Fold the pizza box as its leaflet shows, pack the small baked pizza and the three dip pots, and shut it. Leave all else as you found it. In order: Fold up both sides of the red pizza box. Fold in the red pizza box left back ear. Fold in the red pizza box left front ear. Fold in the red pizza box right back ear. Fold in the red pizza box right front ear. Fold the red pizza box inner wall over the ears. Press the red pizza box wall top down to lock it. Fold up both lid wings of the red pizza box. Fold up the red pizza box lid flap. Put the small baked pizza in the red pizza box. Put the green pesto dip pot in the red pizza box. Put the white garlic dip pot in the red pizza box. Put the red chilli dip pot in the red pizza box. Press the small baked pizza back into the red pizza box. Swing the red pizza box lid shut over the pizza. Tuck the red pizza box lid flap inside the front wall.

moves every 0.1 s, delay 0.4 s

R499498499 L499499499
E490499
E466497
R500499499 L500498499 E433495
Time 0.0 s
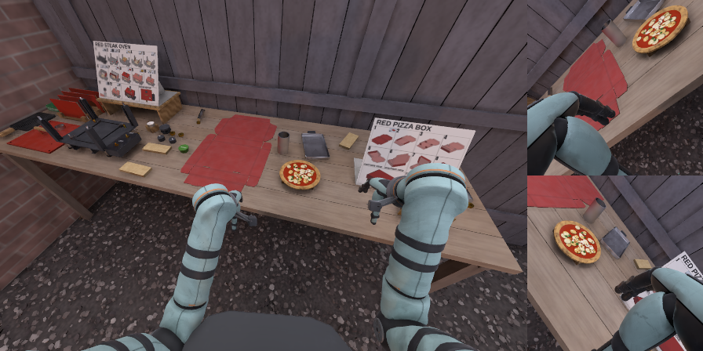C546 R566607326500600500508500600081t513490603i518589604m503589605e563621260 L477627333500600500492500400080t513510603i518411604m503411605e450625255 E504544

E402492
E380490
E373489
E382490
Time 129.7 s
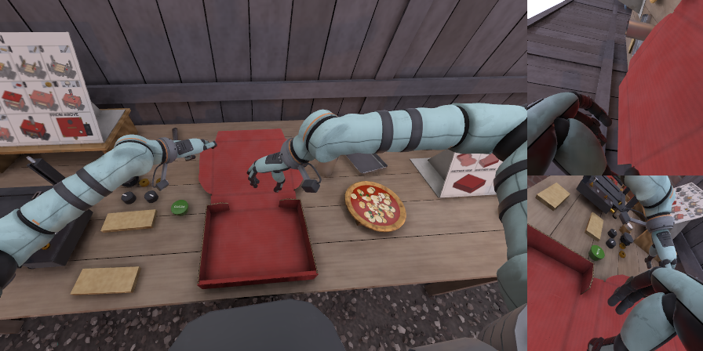C551 R501599324498600499407498536040t513513604i518565605m503566605e594543305 L453607361509579561411534469036t513494594i513427595m505463563e385583270 E492544

R512503515499525504500
R511504515499526504500e501505500
R511504515499526503500
R511503515499525503500
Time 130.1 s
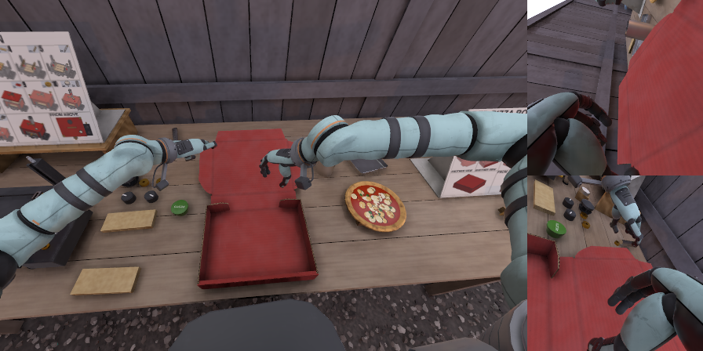C551 R506601331492600498427496569040t513513604i518565605m503566605e598544302 L453607361509579561411534469036t513494594i513427595m505463563e386583269 E492544

R511503515499525503500
R511504514499525503500
R511503514499525504500
R511503515499525504500
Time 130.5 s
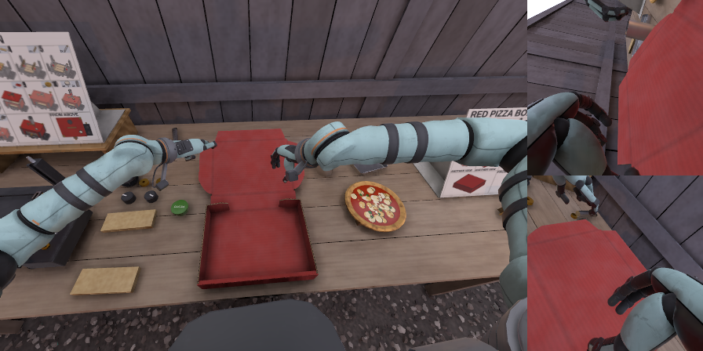C551 R511603339486599500460494591040t513513604i518565605m503566605e599547302 L453607361509579561411534469036t513494594i513427595m505463563e385583269 E492544

R511503515498525503500
R510503515498526503500
R510503515499526503500e487501508
R510503514499525503500e486500508
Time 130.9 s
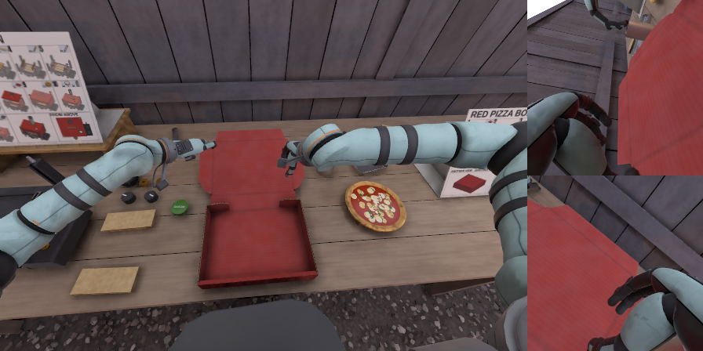C551 R516605346481598504497495600040t513513604i518565605m503566605e597549303 L453607361509579561411534469036t513494594i513427595m505463563e385583269 E492544

R511503514499525503500e487501507
R511503515499525504500
R511503515499525504500
R510503513498524503500
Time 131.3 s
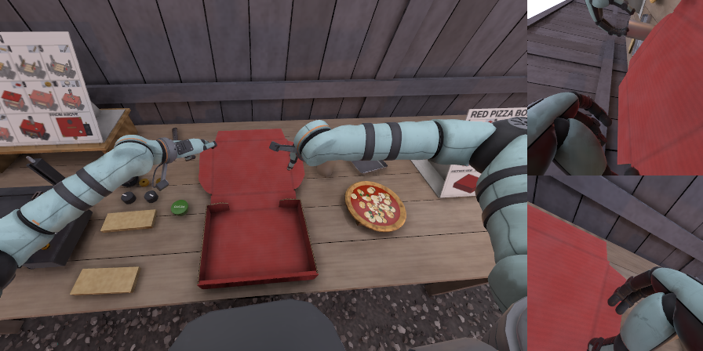C551 R521607353479597509536499593040t513513604i518565605m503566605e593551305 L453607361509579561411534469036t513494594i513427595m505463563e386583269 E492544

R506501508499514501500
R502499502500505500500
hold
hold
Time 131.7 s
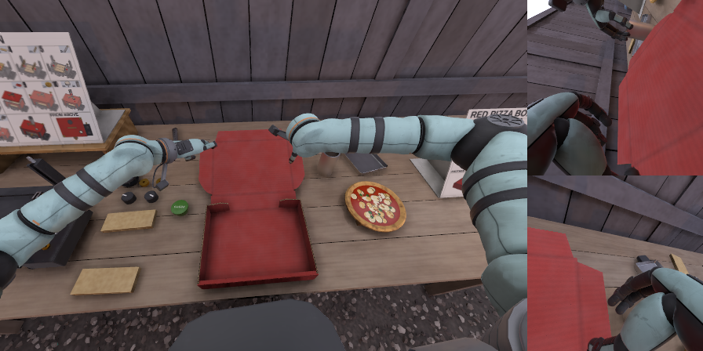C551 R526609360478596516568504573040t513513604i518565605m503566605e588551308 L453607361509579561411534469036t513494594i513427595m505463563e386583269 E492544

hold
hold
hold
R500498500
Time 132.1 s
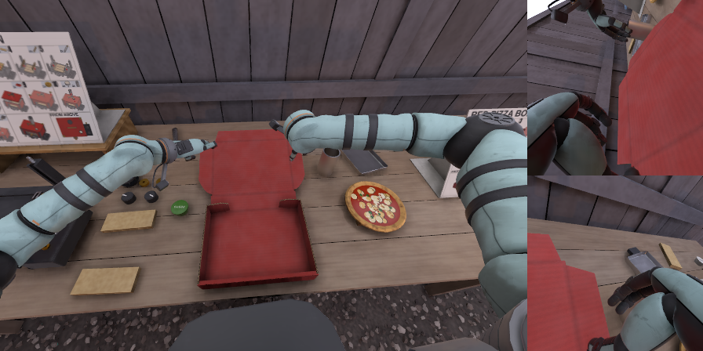C551 R527610362479596517574505567040t513513604i518565605m503566605e585551309 L453607361509579561411534469036t513494594i513427595m505463563e386583269 E492544

hold
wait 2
Ri500501501m500499500
Rt500494501i499507501m500492497
Rt500486501i497514501m501477482
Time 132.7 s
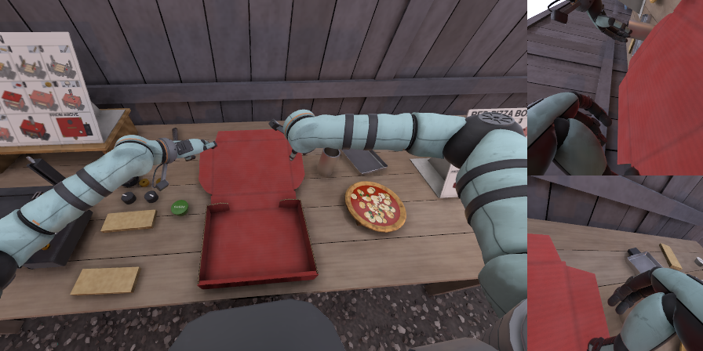C551 R526610362479596517574505567040t513513604i518565605m503566605e585551309 L453607361509579561411534469036t513494594i513427595m505463563e386583269 E492544

Rt501481500i496520499m502472466
Rt500482498i496515498m502480466
Ri497510498m501493475
Rm500498491
Rm500500495
Rt500499500
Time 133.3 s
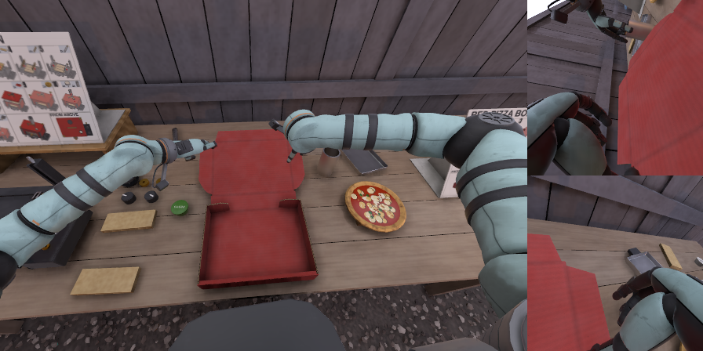C551 R526610362479596517574505567051t513498605i515583606m504540581e585551309 L453607361509579561411534469036t513494594i513427595m505463563e386583269 E492544

hold
Rm500500499
hold
Rt500502501i500498501
Rt500507501i500493500
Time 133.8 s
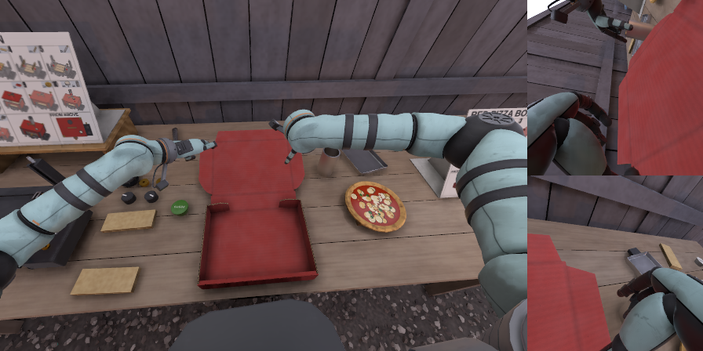C551 R526610362479596517574505567060t512489603i513587604m505537563e585551309 L453607361509579561411534469036t513494594i513427595m505463563e386583269 E492544

Rt500510499i500488493
Rt500512494i500488490
Ri500496494
Ri500498495
Rt497499492
hold
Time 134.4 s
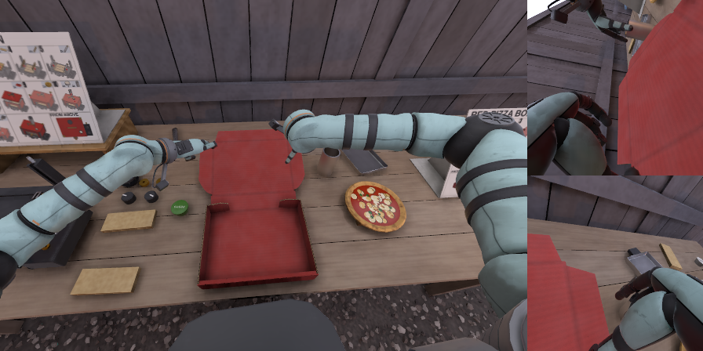C551 R526610362479596517574505567051t512494604i513579604m505536563e585551309 L453607361509579561411534469036t513494594i513427595m505463563e386583269 E492544

Rt499498491i500499499
Rt500501501i501494499m500500498
Rt500499500i500501500m500500499
Rt500500497
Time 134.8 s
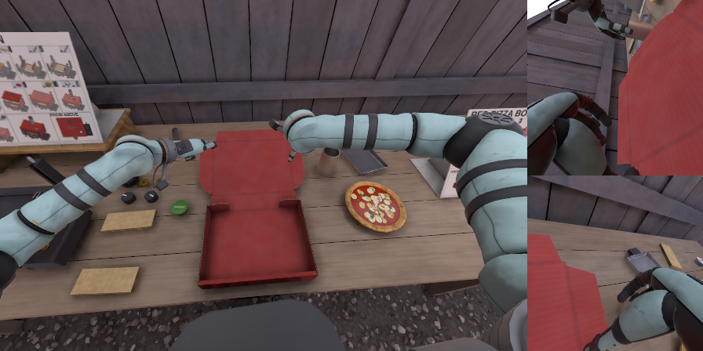C551 R526610362479596517574505567034t514508605i513572596m505536563e585551309 L453607361509579561411534469036t513494594i513427595m505463563e386583269 E492544

Rt500499496m500500501
hold
hold
Rm500495500
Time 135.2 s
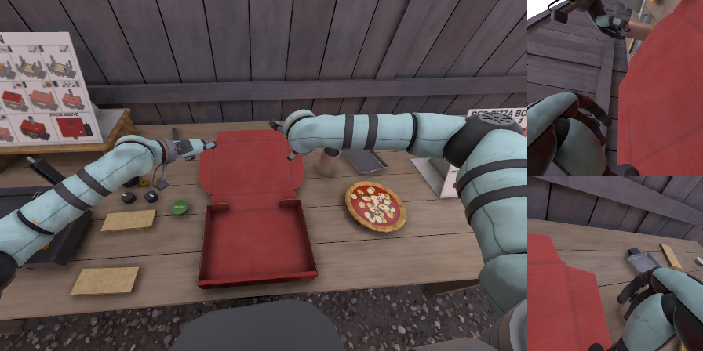C551 R526610362479596517574505567034t513507598i513569594m505537562e585551309 L453607361509579561411534469036t513494594i513427595m505463563e386583269 E492544

Rm500499504
Rm500503508
Rm499503509
Rm499504509
Rm499505508
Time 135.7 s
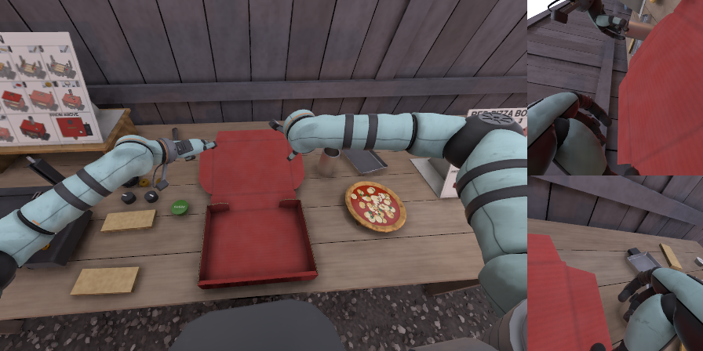C551 R526610362479596517574505567035t513506594i513573595m505534563e585551309 L453607361509579561411534469036t513494594i513427595m505463563e386583269 E492544

Rm500506509
Rm500507508
Rm500507508
Rm500508508
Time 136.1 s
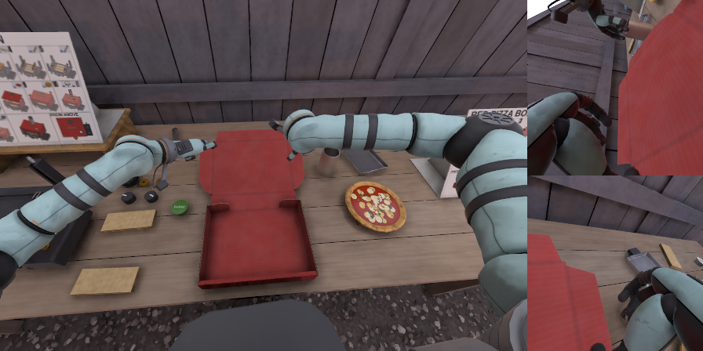C551 R526610362479596517574505567037t513506594i513573595m504538573e585551309 L453607361509579561411534469036t513494594i513427595m505463563e386583269 E492544

Rm500509507
Rm500510507
R501501499m500510506 L500501500t500503503i500497503
R506513503498502501500m500511506 L495513504500501499500t500502503i500497504
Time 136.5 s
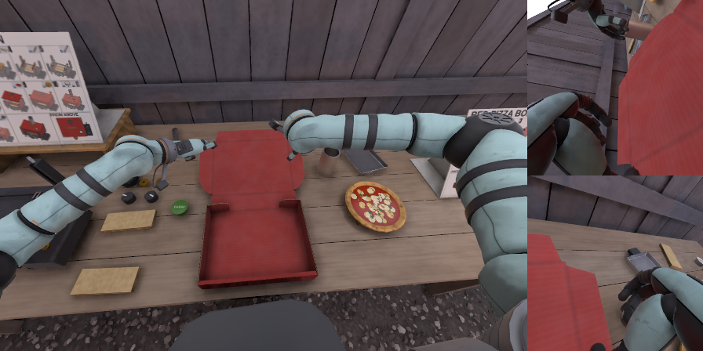C551 R526610362479596517574505567041t513506594i513574595m504545583e585551309 L453607361509579561411534469036t513494594i513427595m505463563e386583269 E492544

R511525508496504503500m500511505 L490525508500502498500
R510528510496502504500m500512504 L490528509501502497500t500501501
R505526509497500504500m500512503 L493526508502501496500t500501501
R502522507498499503500m500510503 L497523506502501496500
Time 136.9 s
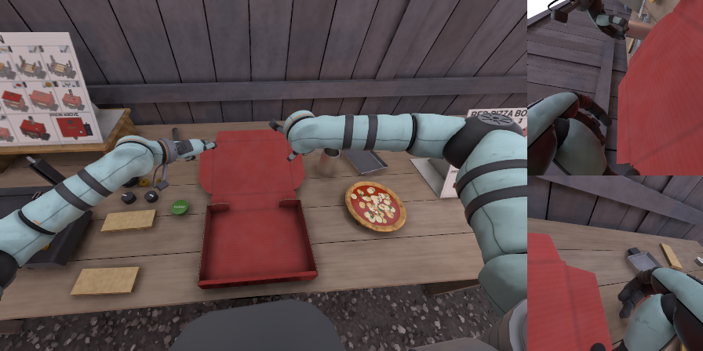C551 R527611362478596516575505566046t513506594i513574595m504556591e585551309 L453608362509579561411534469038t513495595i512425596m505463563e386583269 E492544

R500518505499499503500m501507503 L499519504
R500509502i499499500m501505503 L500510502501500499500
Rm501504503
R500499499500500500500m501504502
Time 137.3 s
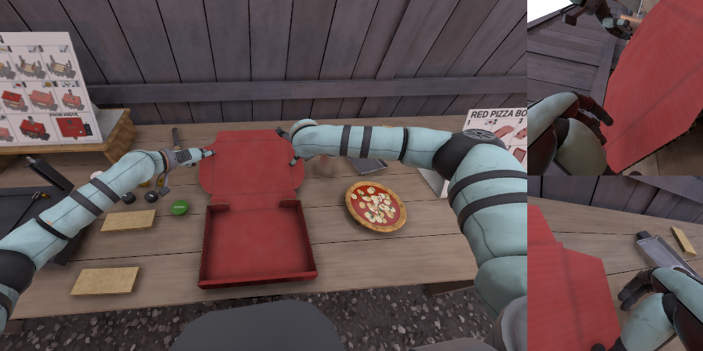C551 R530623366474596511576513564053t513506594i513574595m503569597e585558308 L449621366515578561412539472040t513497597i512424599m505463563e389588268 E492544

Rm501504502
Rm501504502
Rm500504502 L501498499
R496498498m500504502 L506498499
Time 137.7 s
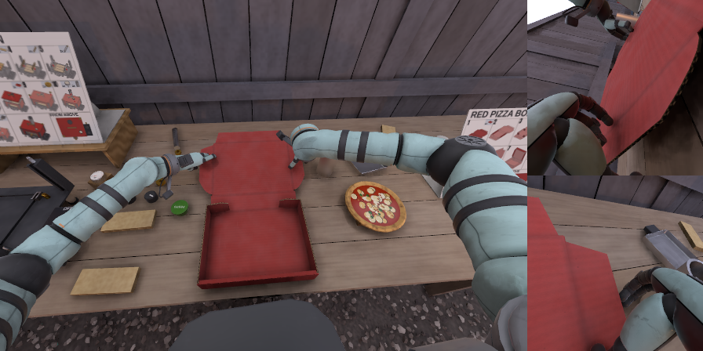C551 R530627368472595510575515564056t513506594i513573595m503576600e585562308 L449625367517577562413541473041t513497598i512424599m505463563e392593268 E492544

R491498498501500499500m500504502 L512497500500500501500
R489498498m501504501 L514497500
R489497498501501498500m501505501 L514498499499499502500
R492496497505502493500m501505501 L511496499496497508500
R495494496510504488500 L507495499492496515500
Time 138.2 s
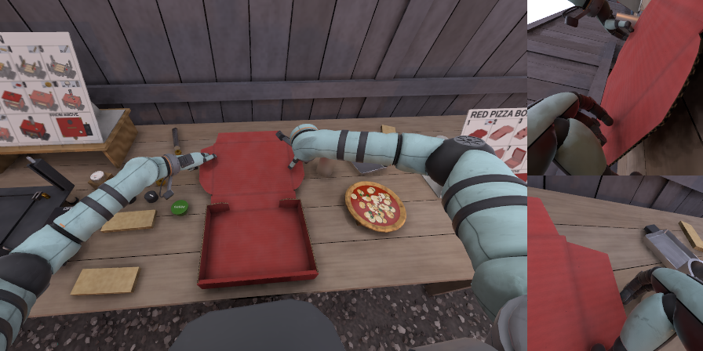C551 R529628368472595510575516564059t513506594i513573595m503582603e584562308 L450625367516577562413541473041t513497598i512424599m505463563e393593268 E492544

R495494495512505486500e480510504 L505493498491495518500
R493494495512504485500e481546493 L506492498491494518500
R494495496512504484500e479567483 L507494500491494518500
R496498498511505484500i501495500e472559481 L508496500490494517500t500498499i501499500
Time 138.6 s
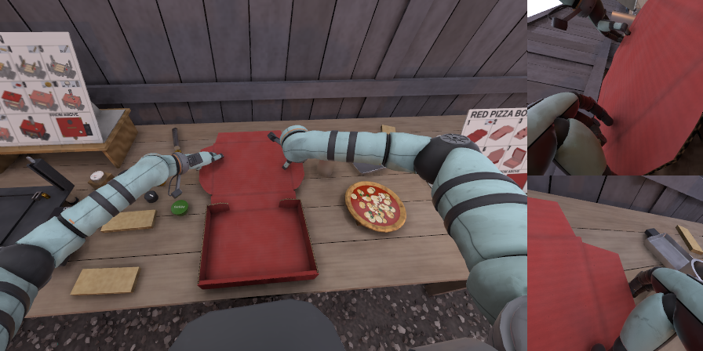C551 R525627367477596514577509564063t513506594i513574595m503588605e579562310 L455625367510579560411534470041t512498598i512424599m505463563e393589272 E492544

R494502500507505484500e467538486 L508501502488495517500t500497499i502499500
R492507501502504484500e465522492 L509507503485496516500i502498500
R489510502499503485500e463513496 L512512504484498515500
R486512502497502486500e462507497 L515514505484499513500t499498500i501497501
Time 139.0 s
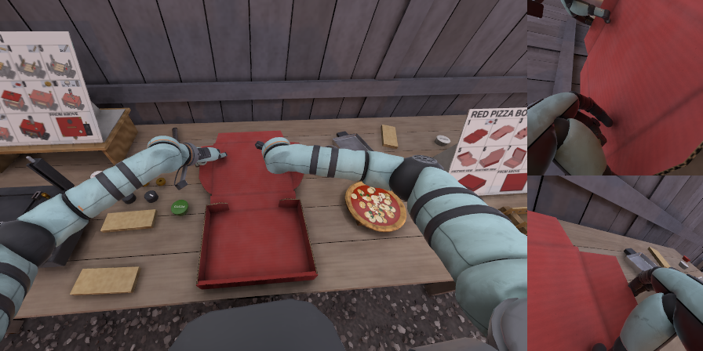C551 R524625367499595530580482558065t512506593i512577595m503590605e572578308 L456623367485586549408506460041t513499598i512426598m505463563e396582280 E492544

R482512501495501490500e461503497 L519514504486500509500i501496501
R479511500493500494500e463499497 L523512503489501505500i501495501
R481507498494499499500e474496499 L521505500497501495500
R486502497495499504500 L516499498505500486500i500496500
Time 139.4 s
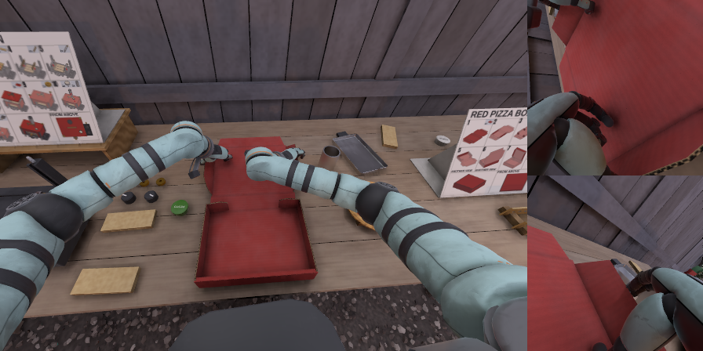C551 R522628368522592532577463552063t512507594i513574595m503590605e558590304 L459627368462587531413478457039t513497597i513427598m505463563e409576290 E492544

R487502497494499507500 L512498499508500482500
R488502498493500508500i501494500 L512499498509501481500t501496499i499501500
R490503499492501509500 L511501498509501481500i499502500
R492504499490502510500 L510503498510500482500
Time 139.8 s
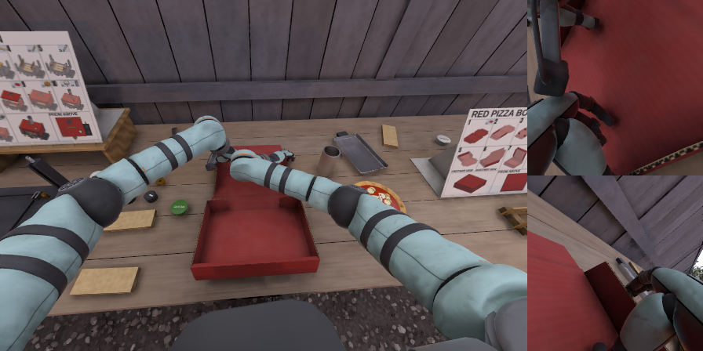C551 R514633368531592523574462555063t512507594i512576595m503590605e544590302 L466632370459589519414468461042t512498598i514425599m505463563e422575294 E492544

R493505499489502512500 L507505498509500484500t503495499
R494506499489501513500 L504507499507500486500
R497506499492500509500m502497501 L503506499505500491500t504497500
Rm504489503 L502504500502500496500t505499501
